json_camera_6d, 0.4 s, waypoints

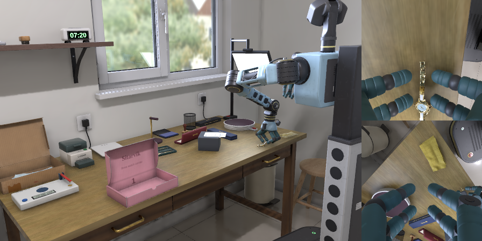R 635 -148 1917, -17 93 32, 1 32 -95, 17, tips 19 -16 131, 19 16 131, -19 17 131, -19 -16 131. L 482 132 1805, -4 98 20, 59 18 -79, 22, tips 19 19 109, 19 -19 109, -19 -19 109, -19 19 109. Base. Camera 584, -3 -97 -25
{"right": {"position": [0.635, -0.148, 1.917], "rotation": [0.985, 0.160, 0.067, 0.012, 0.325, -0.946], "gripper": 0.017, "thumb": [0.019, -0.016, 0.131], "index": [0.019, 0.016, 0.131], "middle": [-0.019, 0.017, 0.131], "ring": [-0.019, -0.016, 0.131]}, "left": {"position": [0.482, 0.132, 1.805], "rotation": [0.809, -0.088, 0.581, 0.587, 0.181, -0.789], "gripper": 0.022, "thumb": [0.019, 0.019, 0.109], "index": [0.019, -0.019, 0.109], "middle": [-0.019, -0.019, 0.109], "ring": [-0.019, 0.019, 0.109]}, "base": [0.000, 0.000, 0.000]}

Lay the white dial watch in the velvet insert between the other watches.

{"right": {"position": [0.635, -0.148, 1.917], "rotation": [0.985, 0.160, 0.067, 0.012, 0.325, -0.946], "gripper": 0.017, "thumb": [0.019, -0.017, 0.131], "index": [0.019, 0.017, 0.131], "middle": [-0.019, 0.017, 0.131], "ring": [-0.019, -0.016, 0.131]}, "left": {"position": [0.483, 0.141, 1.807], "rotation": [0.809, -0.088, 0.581, 0.587, 0.181, -0.789], "gripper": 0.022, "thumb": [0.019, 0.019, 0.109], "index": [0.019, -0.019, 0.109], "middle": [-0.019, -0.020, 0.110], "ring": [-0.019, 0.019, 0.109]}, "base": [0.000, 0.000, 0.000]}
